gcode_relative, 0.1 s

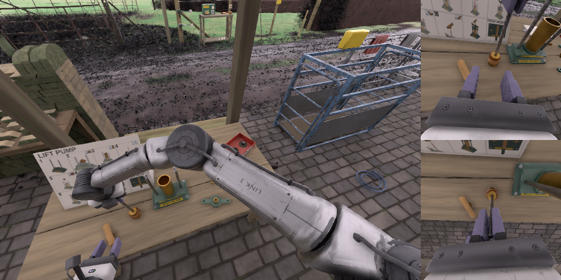R 614 71 956, 15 -3 -99, -21 -98 0, 10. L 513 164 883, 76 -53 -37, -57 -82 0, 43. Base. Camera 219 -53 1522, 50 -45 -74, -66 -75 0

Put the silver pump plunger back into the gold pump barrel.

T1 G91 G1 X-0.6 Y-0.4 Z11.6 A-0.1 B0.0 C0.3 S0.0
